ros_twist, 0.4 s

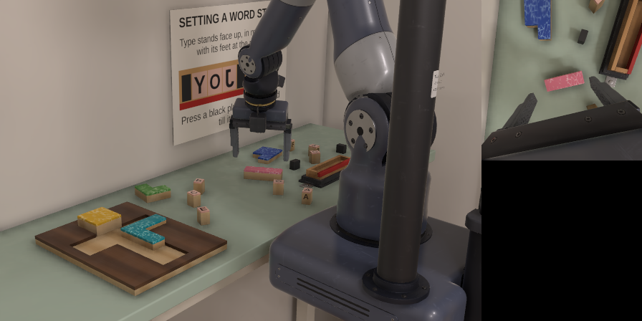R 446 -132 64, 16 -21 -97, -83 -55 -2, 100. Camera -434 845 496, 66 -68 -32, -72 -70 1

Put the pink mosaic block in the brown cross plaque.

twist: {linear: {x: -0.001, y: -0.018, z: -0.002}, angular: {x: -0.03, y: 0.01, z: -0.05}}
gripper: {position: 0.100}
